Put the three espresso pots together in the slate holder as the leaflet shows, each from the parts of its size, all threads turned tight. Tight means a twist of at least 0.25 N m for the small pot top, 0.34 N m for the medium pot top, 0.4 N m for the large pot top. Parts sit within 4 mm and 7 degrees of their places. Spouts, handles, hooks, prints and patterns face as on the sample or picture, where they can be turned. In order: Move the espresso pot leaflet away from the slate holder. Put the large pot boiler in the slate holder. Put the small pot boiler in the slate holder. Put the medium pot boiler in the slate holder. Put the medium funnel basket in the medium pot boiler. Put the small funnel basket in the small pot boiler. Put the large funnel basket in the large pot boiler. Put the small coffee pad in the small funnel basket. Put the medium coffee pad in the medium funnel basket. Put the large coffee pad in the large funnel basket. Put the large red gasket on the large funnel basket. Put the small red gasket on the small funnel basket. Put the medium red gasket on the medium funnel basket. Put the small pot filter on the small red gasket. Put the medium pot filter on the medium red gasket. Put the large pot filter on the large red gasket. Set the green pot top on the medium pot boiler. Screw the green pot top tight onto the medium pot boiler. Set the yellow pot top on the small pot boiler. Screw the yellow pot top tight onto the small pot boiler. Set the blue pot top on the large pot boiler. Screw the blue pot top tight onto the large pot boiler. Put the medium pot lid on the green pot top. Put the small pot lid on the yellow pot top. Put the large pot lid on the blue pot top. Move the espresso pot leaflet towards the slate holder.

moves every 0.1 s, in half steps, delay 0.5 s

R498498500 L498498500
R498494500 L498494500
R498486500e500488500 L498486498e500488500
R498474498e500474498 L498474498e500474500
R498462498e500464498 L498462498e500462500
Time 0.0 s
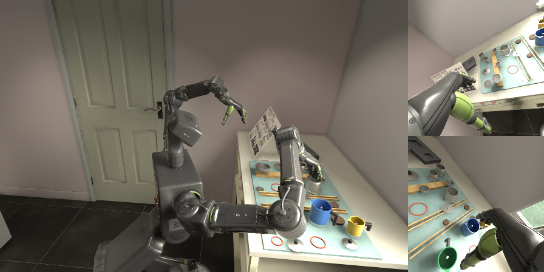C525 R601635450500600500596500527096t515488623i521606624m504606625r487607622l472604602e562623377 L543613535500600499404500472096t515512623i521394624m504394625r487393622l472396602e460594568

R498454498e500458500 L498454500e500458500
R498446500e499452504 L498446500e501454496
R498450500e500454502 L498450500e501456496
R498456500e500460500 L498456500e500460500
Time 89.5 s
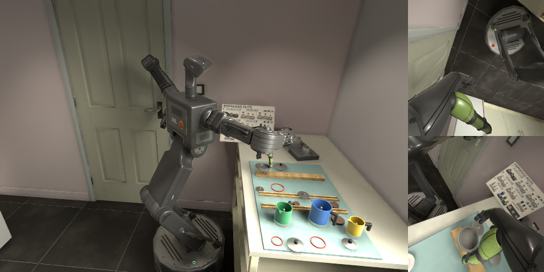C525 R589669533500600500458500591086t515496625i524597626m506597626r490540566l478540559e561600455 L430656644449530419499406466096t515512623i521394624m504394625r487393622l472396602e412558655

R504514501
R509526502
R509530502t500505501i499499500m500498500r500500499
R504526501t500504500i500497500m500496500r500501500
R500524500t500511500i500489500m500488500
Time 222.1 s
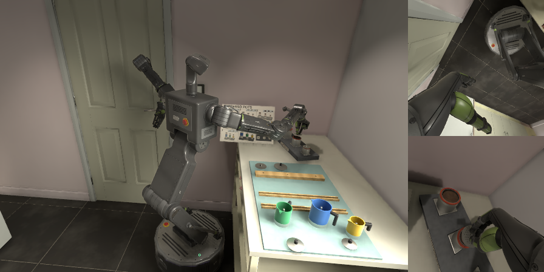C525 R667664625500600500571500571001t515538624i524557626m506552625r490543556l478542551e603629549 L418656646463529412504406467096t515512623i521394624m504394625r487393622l472396602e398558653

R498514500
R498514498
R498512498
Ri498489496
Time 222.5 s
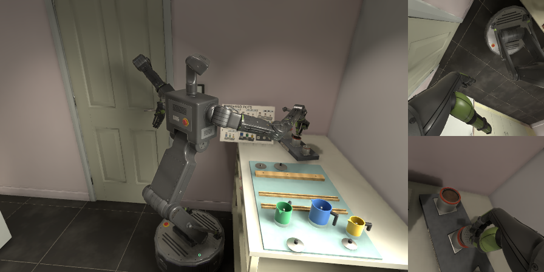C525 R668666624500600500571500571001t515538624i524557626m506552625r490543556l478542551e603630550 L418656646463530412504406466096t515512623i521394624m504394625r487393622l472396602e398557653

hold
hold
Rt502505498i498495498
R500498498t500499500i499500500
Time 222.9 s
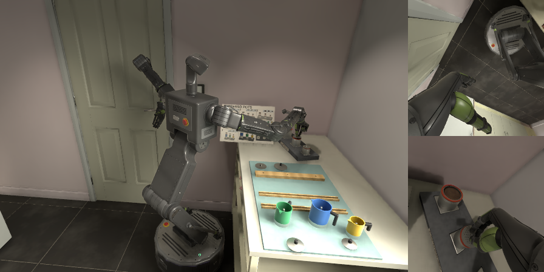C525 R668670625500600500571500571001t515538624i524557626m506552625r490543556l478542551e602631549 L418656646463530412504406466096t515512623i521394624m504394625r487393622l472396602e398557653

Rt500498500i499503500m500502500
Rt500496500i500505500m500505500
Rt500493500i500508499m500512500r500499502l500499501
Rt500493500r500500504l500500503
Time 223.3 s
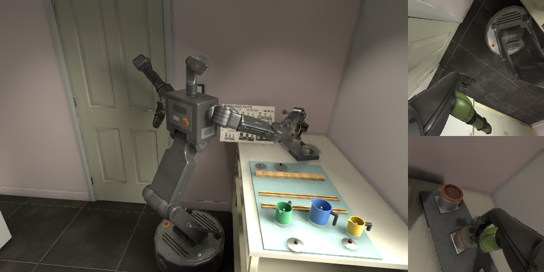C525 R668670625500600500571500571001t515538624i525556626m506552625r490543556l478542551e602631550 L418656646463530412504406466096t515512623i521394624m504394625r487393622l472396602e398557653

Rt500497500i499503500m500507501r500499504l500499503
Ri499500500m500502501r501497504l501498506
R498496498t500498500i499501500m500503500r501497504
R498494498m500502500r500498504l500500503
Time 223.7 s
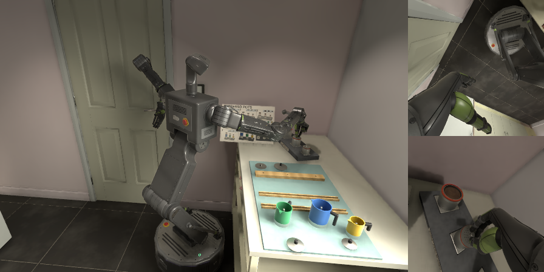C525 R668670625500600500571500571011t515533624i525562625m506557624r490543556l478542551e602631550 L418656646463530412504406466096t515512623i521394624m504394625r487393622l472396602e398557653

R498484498m500502500r500500502l500500502
R498468496r500500502
R487460487500492500500t500498500i500501500m500502500
R468464471500482500500m500501500r500501502l501500501
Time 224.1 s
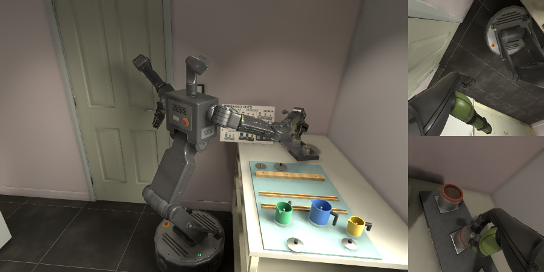C525 R668670625500600500571500571020t515530624i524565625m506564625r490540562l478539557e602631550 L418656646463530412504406466096t515512623i521394624m504394625r487393622l472396602e398557653

R452482454500476502500
R439502441500470502500
R433512437500464500500
R431516435500462500500
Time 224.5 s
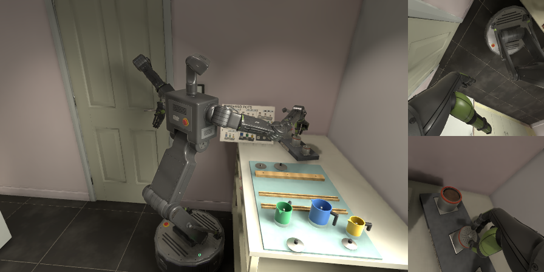C525 R666664624500600500569500572024t515527624i523566625m506567625r490539565l478539559e603630548 L418656646463530412504406467096t515512623i521394624m504394625r487393622l472396602e398557653

R429518436500462502500e481494409
R429518436500464502500
R429516436500464502500
R429516438500462502500
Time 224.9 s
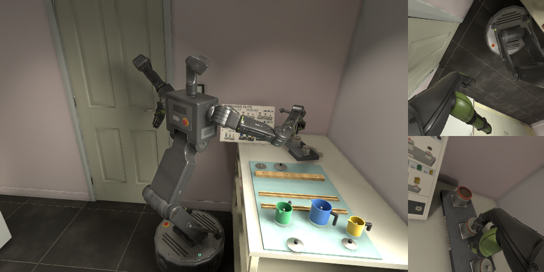C525 R654664613501600500551500586026t514526624i523567625m506567625r490540566l479539560e602632530 L418656646463530412504406466096t515512623i521394624m504394625r487393622l472396602e398557653

R429516438500462500500
R429518436500462500500
R429518436500464502500
R429518438500464502500
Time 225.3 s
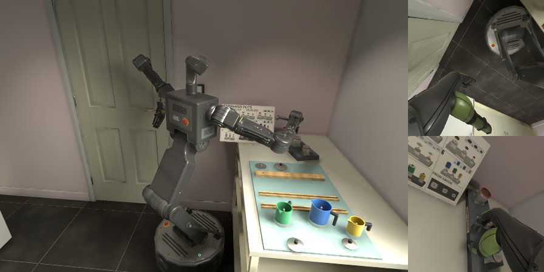C525 R639668599500600500526500597026t514526624i523567625m506567625r490540566l479539560e597630511 L418656646463530412504406466096t515512623i521394624m504394625r487393622l472396602e398557654

R431518437500462502500
R431518437500462502500
R431518437500464502500
R431516437500464500500e474432478
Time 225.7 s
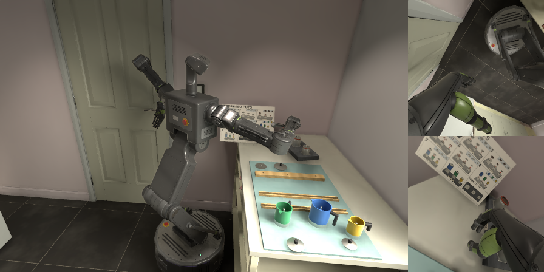C525 R623672585501600500498500600026t514526624i523567625m506567625r490540566l479539560e591620495 L418656646463530412504406466096t515512623i521394624m504394625r487393622l472396602e398558654

R433516439500464500500e477444484
R435516443500466500500
R446514452500472500500
R463510467498480502500
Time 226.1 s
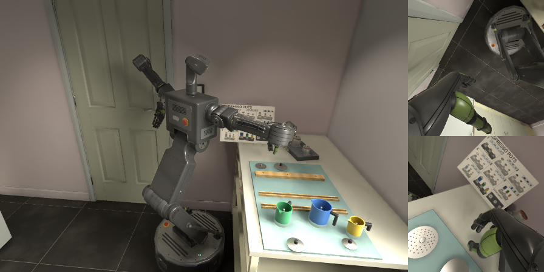C525 R608676571500600500470500595026t514526624i523567625m506567625r490540566l479539560e585603487 L418656645463530412504406466096t515512623i521394624m504394625r487393622l472396602e398557654

R478504482498488502500
R491500493500494500500
hold
hold
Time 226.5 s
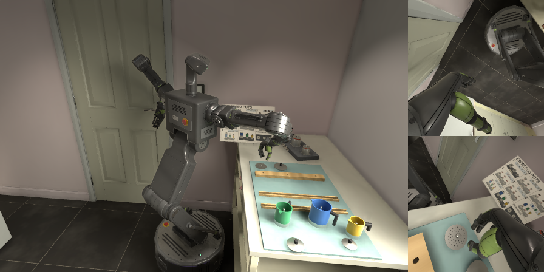C525 R594679559501600501447500585026t514526624i523567625m506567625r490540566l479539560e580592484 L418656645463530412504406466096t515512623i521394624m504394625r487393622l472396602e398557654

hold
hold
R500500502
hold
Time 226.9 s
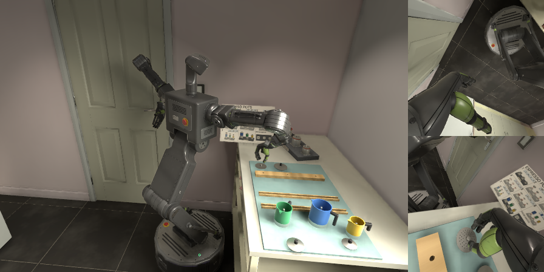C525 R591680556500600500443500582026t514526624i523567625m506567625r490540566l479539560e579591484 L418656645463530412504406466096t515512623i521394624m504394625r487393622l472396602e398557654

R502500502
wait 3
R504512504
R506524504
R506526502t501504500i500498500m500498500r500500499l500500499
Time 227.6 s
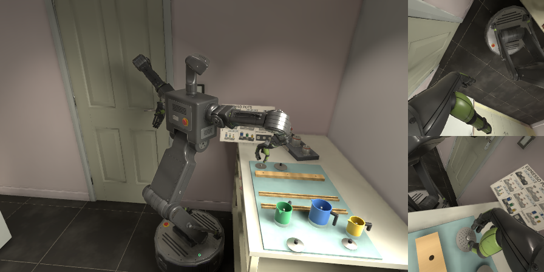C525 R591680556500600500443500582026t514526624i523567625m506567625r490540566l479539560e579591484 L418656645463530412504406466096t515512623i521394624m504394625r487393622l472396602e398557654

R504524502i500496500m500496500
R500522502i500496500m500496500
R498518500t500503500i500496500m500495500
R500510500t500503500i500496500m500495500r500500501l500500501
Ri500496500m500495500
